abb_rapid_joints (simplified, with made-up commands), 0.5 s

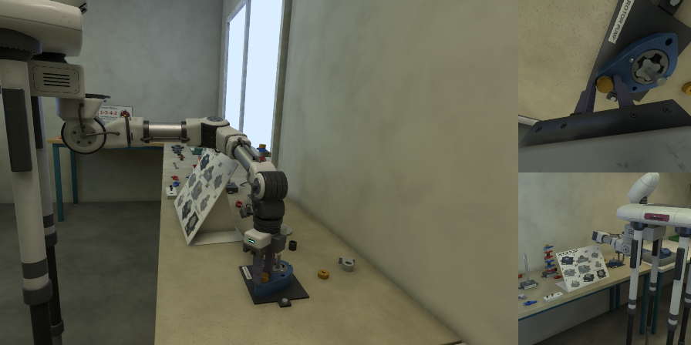R joints 6 94 103 91 -94 -77 151, 586 -429 53, -1 0 -100, 93 38 -1, 34. Torso joints 658. Base. Camera 214 -986 456, 51 83 -22, 86 -51 7
MoveAbsJ [6.5,93.9,102.8,91.2,-94.0,-76.8,151.0], v10, fine, tool0;
g_MoveTo 33.5;
Set_torso [658.3];
Set_base [0.0,0.0,0.0];

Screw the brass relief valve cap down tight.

MoveAbsJ [10.8,105.9,116.2,91.0,-107.1,-64.2,153.3], v150, fine, tool0;
Set_torso [661.0];
Set_base [0.0,-0.1,0.0];
